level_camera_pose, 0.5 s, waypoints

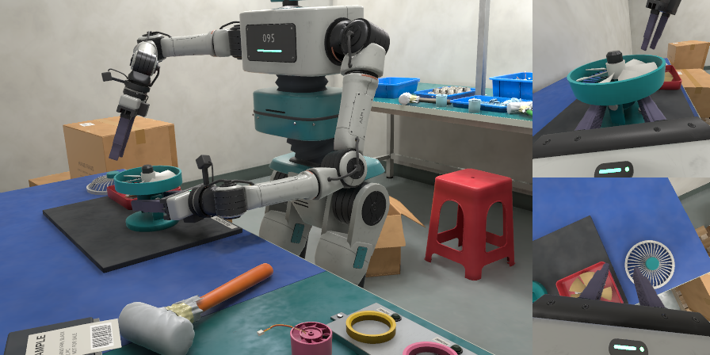R -430 345 1531, -37 92 -11, -5 10 99, 54. L -294 400 1257, -78 16 60, 61 0 79, 59. Base. Camera 463, -1 27 96, 100 5 0
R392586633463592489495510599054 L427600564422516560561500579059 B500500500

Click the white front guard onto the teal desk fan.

R383596652455588482465501594054 L427600564422517560561499580049
